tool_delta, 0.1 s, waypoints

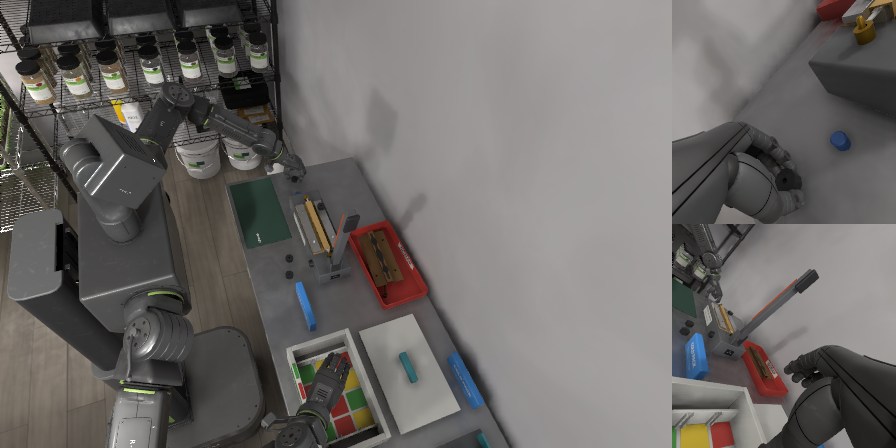R 41 936 268, 17 89 42, 34 -45 83, 81, tips 13 -11 103, 18 89 104, 3 89 105, -11 90 102, -24 88 86. L -76 1113 1020, 0 100 0, -98 0 -18, 16, tips 13 -25 104, 20 -53 105, 5 -54 105, -8 -33 50, -17 -33 46. Base. Camera 1978, 5 80 59, 100 -7 0

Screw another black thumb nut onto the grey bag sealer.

R500500500500500500500t500500500i500500500m500500500r500500500l500500500 L528499444499499474486t502479492i498511496m500511495r500500498l500500498 B500500500
